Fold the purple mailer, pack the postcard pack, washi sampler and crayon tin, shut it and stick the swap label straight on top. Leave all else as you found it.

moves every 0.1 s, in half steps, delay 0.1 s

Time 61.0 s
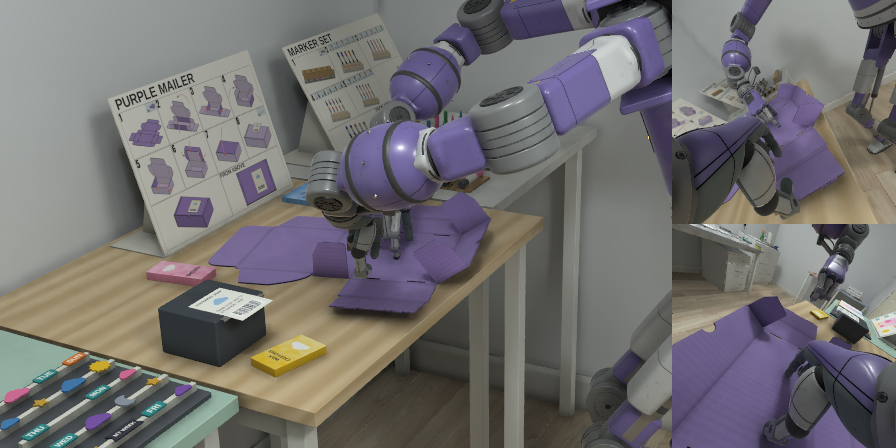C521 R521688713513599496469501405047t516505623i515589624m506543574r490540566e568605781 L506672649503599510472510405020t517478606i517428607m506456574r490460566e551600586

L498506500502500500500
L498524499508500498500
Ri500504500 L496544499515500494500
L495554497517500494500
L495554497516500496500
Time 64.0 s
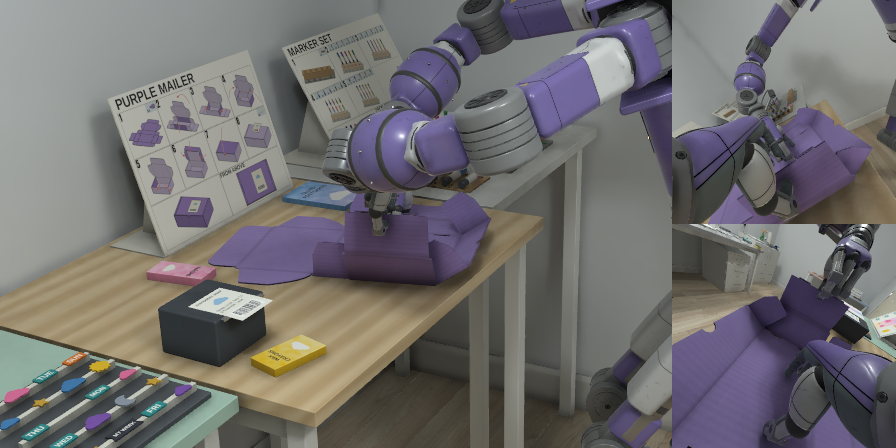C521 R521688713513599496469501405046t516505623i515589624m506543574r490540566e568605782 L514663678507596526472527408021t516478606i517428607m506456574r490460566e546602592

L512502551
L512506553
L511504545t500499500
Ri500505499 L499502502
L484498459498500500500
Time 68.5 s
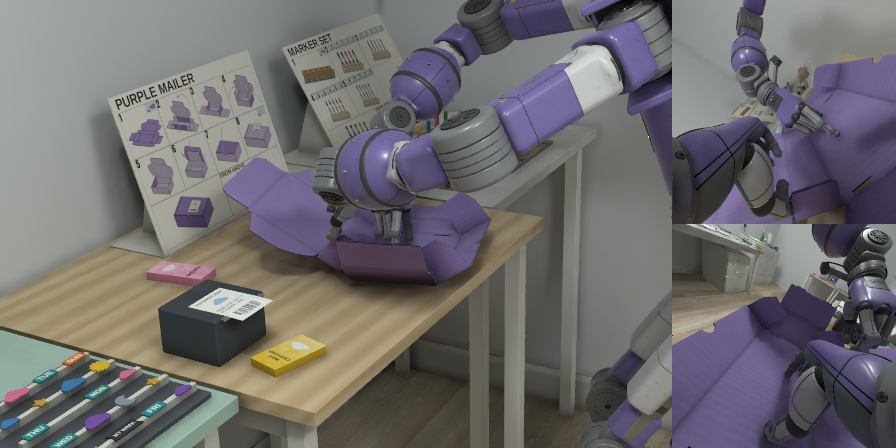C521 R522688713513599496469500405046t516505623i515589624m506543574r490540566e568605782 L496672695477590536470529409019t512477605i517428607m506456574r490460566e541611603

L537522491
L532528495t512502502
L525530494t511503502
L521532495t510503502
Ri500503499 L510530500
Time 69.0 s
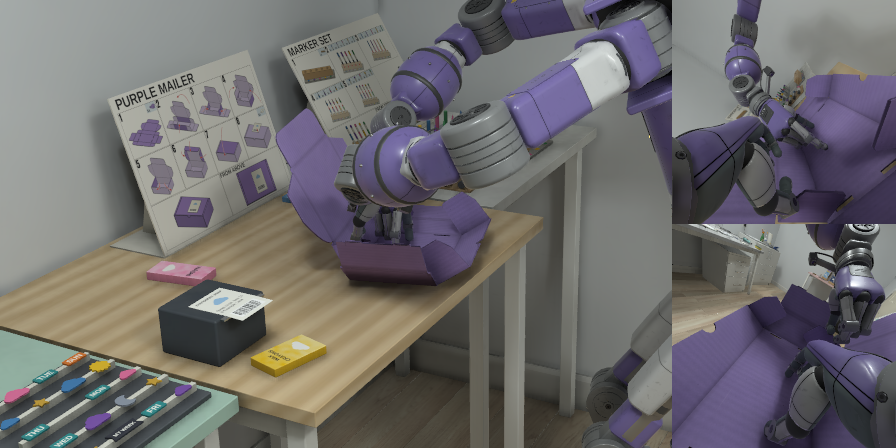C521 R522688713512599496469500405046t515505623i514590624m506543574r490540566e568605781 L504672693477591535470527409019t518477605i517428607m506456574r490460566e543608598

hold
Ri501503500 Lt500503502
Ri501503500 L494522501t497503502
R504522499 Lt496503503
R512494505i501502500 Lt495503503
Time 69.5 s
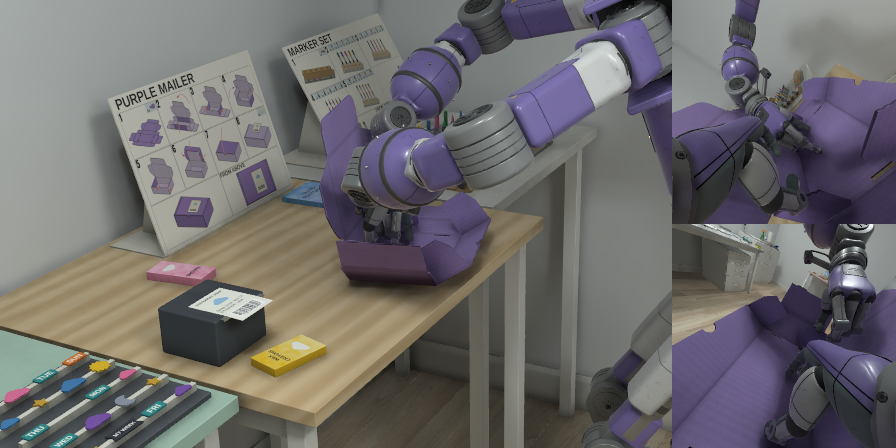C521 R522688713513599497469501405046t515506623i515590624m506543574r490540566e568605781 L507673692478591534471527408021t526478606i517428607m506456574r490460566e544609597

R519460510 Lt494502503
R514428515t501499500i500498500e517448535
R517418519t500491500 Lt495502501
R521424530492502500500t500490500
R523428544485502499500 Lt497501501
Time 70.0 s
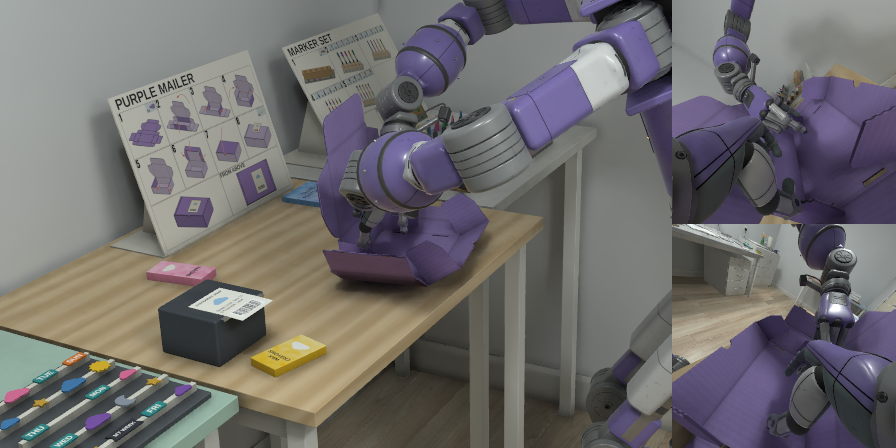C521 R526675716513599496469500405041t515511624i515591624m506543574r490540566e571595788 L506674692478591535471528409021t518479607i517428607m506456574r490460566e544609597

R525448562476504502500 Lt498501501
R524470575468506503500e591528565
R525484578466508502500e591536553 Lt500500501
R525490572463508500500e583538538
R522504557464510496500 Lt502500501
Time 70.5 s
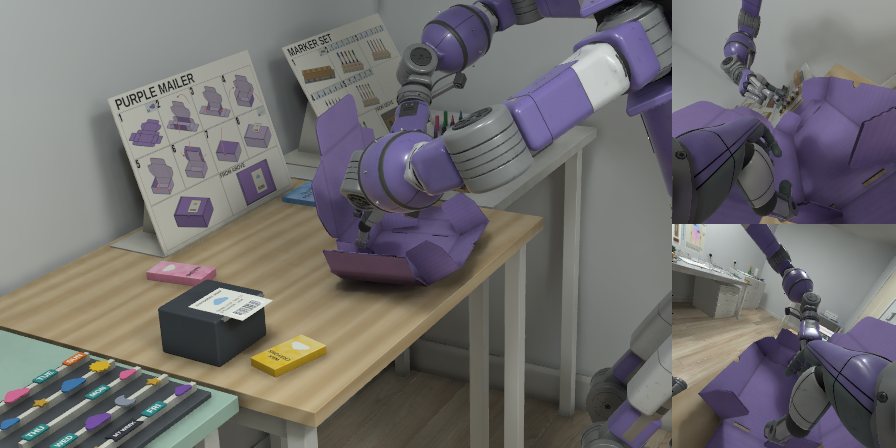C521 R533662732509596472465477409047t515505624i515590624m506543574r490540566e593597805 L506674692477591535471528409021t514479607i517428607m506456574r490460566e544609597

R519520537467512491500
R517534521468516487500e537552501
R516542507470516485500e532560495 Lt502501501
R514548499471516482500e524562488 Lt502501501
R513546495473516482500e522556487
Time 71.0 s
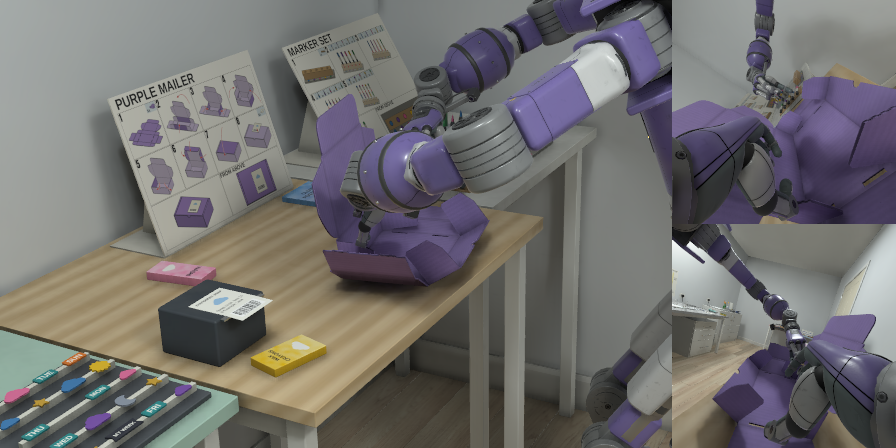C521 R538665740510583446453456423047t515505624i515590624m506543574r490540566e606610808 L506674692477591535471528409020t515478607i517428607m506456574r490460566e544609597

R507530496485512487500
R503514497495504495500 Lt501501501
hold
hold
R498502500500500500500
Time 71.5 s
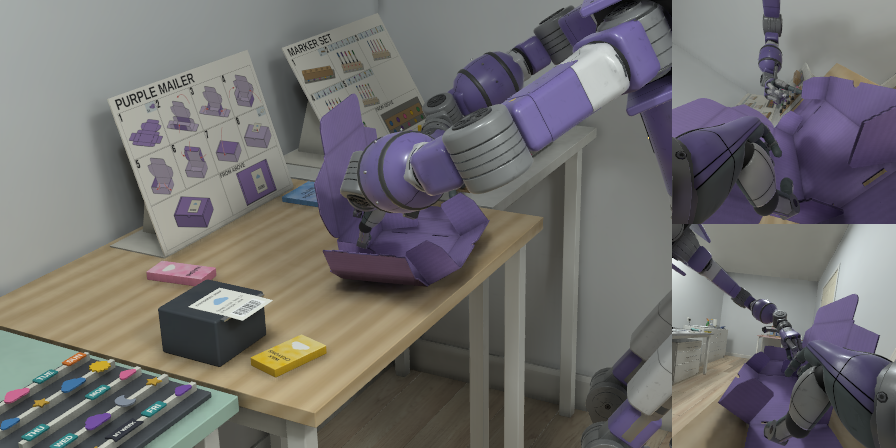C521 R541672739512573433442450436047t515505624i515590624m506543574r490540566e609617806 L506674692478591535471528409020t517478606i517428607m506456574r490460566e544609597

hold
Rt503501500i500502500
Rt527514500i501512498m499502514r500499505 Lt500502501
Rt550539490i505529492m498524543r499506530
Rt552561473i508543480m498575545r495544553
Rt525571459i510538476m499604509r495589534
Rt489564459i507520484m500580482r497590501
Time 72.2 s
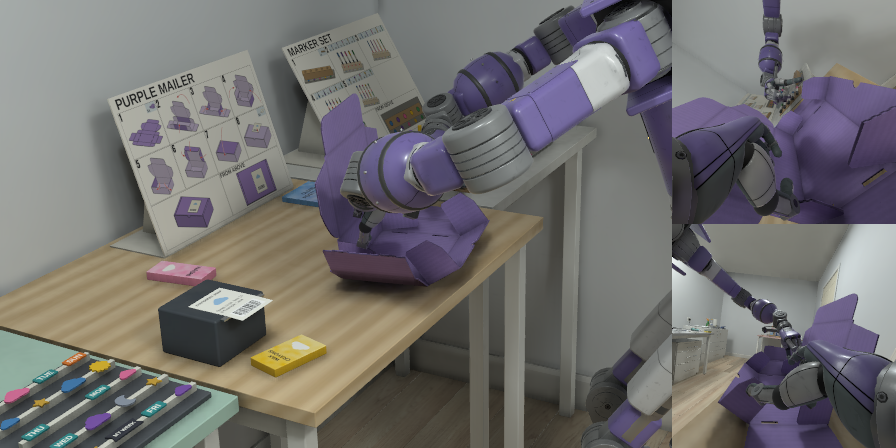C521 R541672739512573433442450436040t557530620i518613619m505556609r488541589e609617806 L506674692478591535471528409021t517478606i517428607m506456574r490460566e544610597

Rt480538476i503508492r495553482
Rm500509491r498516489
Rt492503500r497507492
R490510494500502500500t499500500r499506493
R477530483500504500500t499500500e489534480
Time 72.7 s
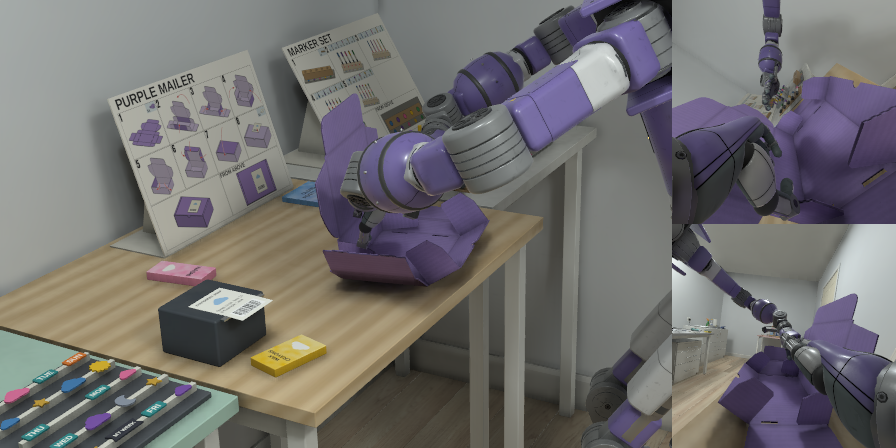C521 R541672739512573433442450436030t557604574i527643597m504653602r483640603e609617806 L506674692478591535471528409021t517478606i517428607m506456574r490460566e544609597

R469546474500506500500e488552468 Lt500501502
R469550474500506500500e487556464
R475544479500506500500e493548469
R487538489e500538475 Lt499501501
R497530495e506528480
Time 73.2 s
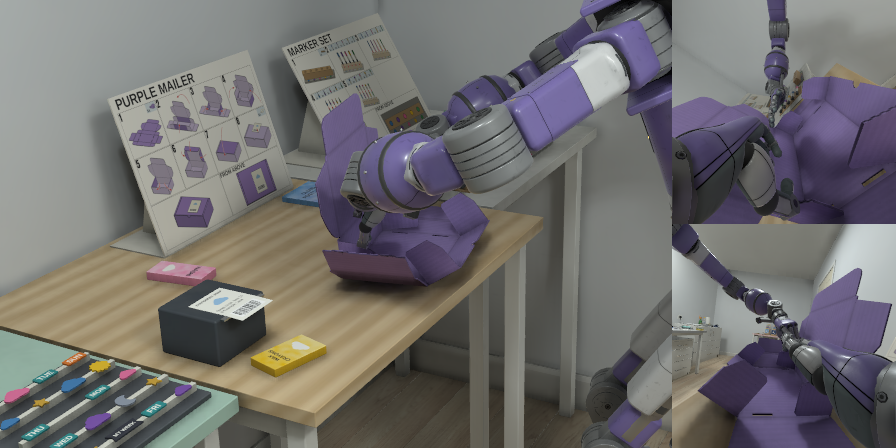C521 R534682733509573432439450439030t556604574i527643597m504654602r483644597e606629798 L506674692478591535471528409021t517478607i517428607m506456574r490460566e544609597

R501528498e507522484
R504524499e507518488
R508518498e511514493 Lt501501501
R509516496r499499502e509510496
R507518496r499499502
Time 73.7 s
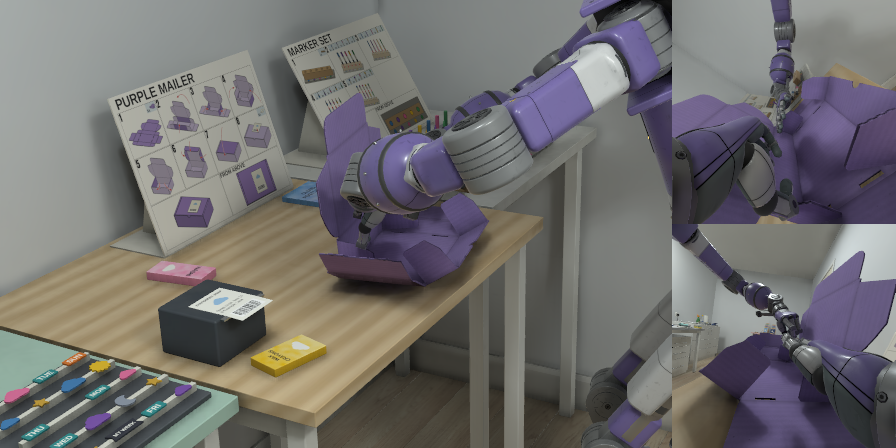C521 R535688732508573432439449439030t556604574i527643597m504654602r483646596e607635794 L506675692478591536471528409021t516478607i517428607m506456574r490460566e544610597

R506518499r498498503 L499500502
R506522499r497496505 L500482502
R504522499 L502460501499504494500t500499499
Rr496495506 L504448499494508483500e486464503
R504518501r495494507 L502446500490510474500e478462513
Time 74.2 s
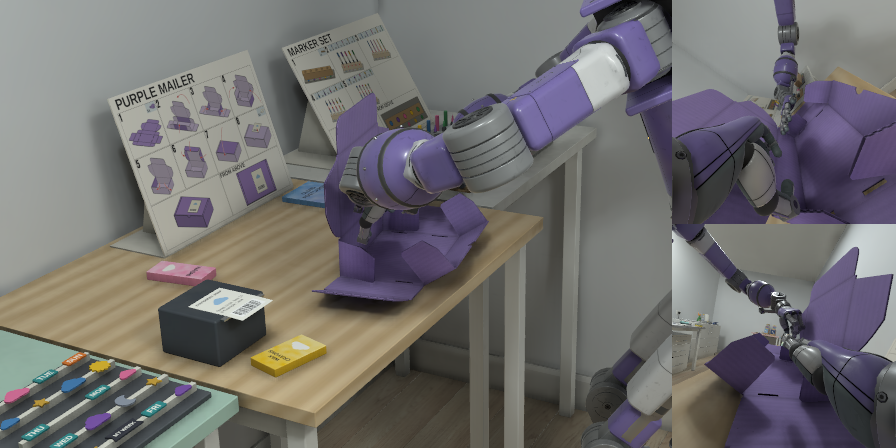C521 R535690732505573432441448438030t556604574i527643597m504654602r485648594e608636794 L507671692480591536470529409022t517479607i517428607m506456574r490460566e544608596

Rr495494507 L500446500489512470500e474468522
Rr494494507 L511456495488512468500
Rr494493507 L530468489488512468500
Rr494493507 L551486482489510470500
Rr494494507 L570506475492506473500
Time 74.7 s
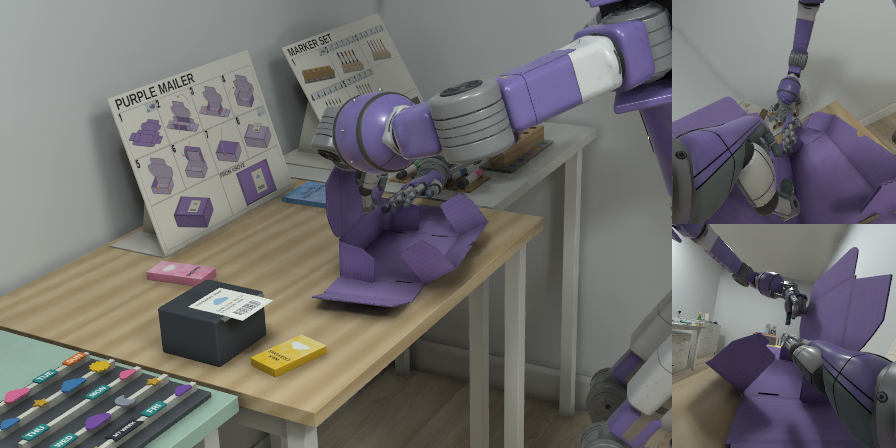C521 R536690732505574433441447438030t556604574i527643597m504654602r484646596e609636794 L512658690509596527468528409021t517479607i517428607m506456574r490460566e539600600

Rr494493507 L581518470494504477500e522500470
R504518499499502488500r494494506 L581520470495504479500e524500470
L581518470494506477500e524504472
L583520470494506477500e525506474
Rr495496504 L566518476495504481500e520504479
